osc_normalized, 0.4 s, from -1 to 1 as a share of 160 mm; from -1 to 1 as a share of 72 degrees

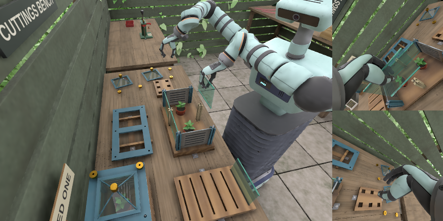R 476 -382 291, 0 0 -100, 71 -70 0, 29, tips 13 19 104, 20 60 105, 6 60 105. L 443 -94 270, 3 0 -100, -96 27 -2, 0, tips 13 -32 104, 20 -46 105, 5 -45 106. Base. Camera 860 359 690, -32 -65 -69, -89 45 -1

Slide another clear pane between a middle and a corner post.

[0.000, 0.000, 0.000, 0.000, 0.000, 0.000, 0.29, 0.000, 0.000, 0.000, 0.000, 0.000, 0.000, 0.000, 0.000, 0.000, -0.134, -0.468, -0.049, -0.001, -0.004, 0.002, 1.00, 0.000, 0.000, 0.000, 0.000, 0.000, 0.000, 0.000, 0.000, 0.000, 0.000, 0.000, 0.000]
